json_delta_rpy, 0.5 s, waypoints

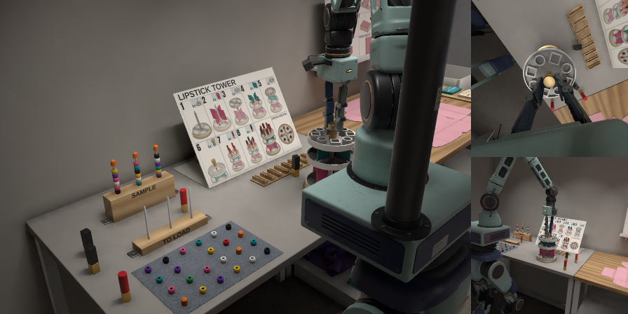R 344 -246 952, -1 -1 -100, 97 -23 -1, 28. Base. Camera -368 711 1408, 69 -58 -43, -65 -76 -3

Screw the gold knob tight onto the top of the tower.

{"arm": {"position": {"x": 0.7, "y": 0.5, "z": 0.0}, "rotation": {"roll": -0.3, "pitch": -0.4, "yaw": -28.7}, "grip": 0.00}}
